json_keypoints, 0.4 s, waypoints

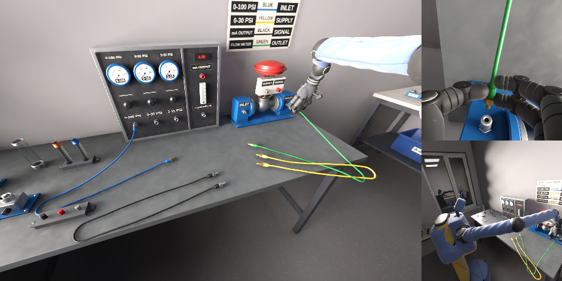R 1016 -581 85, 20 5 -98, -34 94 -2, 6, tips 0 -16 160, 15 12 160, -15 13 162. Base. Head -3 36. Camera 145 -11 521, 80 -4 -59, -5 -100 0
{"arm": {"points": [992.0, -587.9, 202.2, 1020.3, -593.5, 85.0, 1011.4, -569.1, 84.6], "thumb": [0.0, -15.9, 159.7], "index": [15.2, 12.0, 159.9], "middle": [-15.2, 13.0, 161.6]}, "base": [0.0, 0.0, 0.000], "head": [-0.050, 0.629]}

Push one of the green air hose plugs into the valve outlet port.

{"arm": {"points": [999.6, -584.4, 202.7, 1029.2, -586.5, 86.0, 1022.4, -567.7, 85.6], "thumb": [0.0, 1.1, 148.6], "index": [15.2, 0.8, 153.4], "middle": [-15.2, -2.9, 152.4]}, "base": [-0.1, -0.1, 0.000], "head": [-0.048, 0.629]}
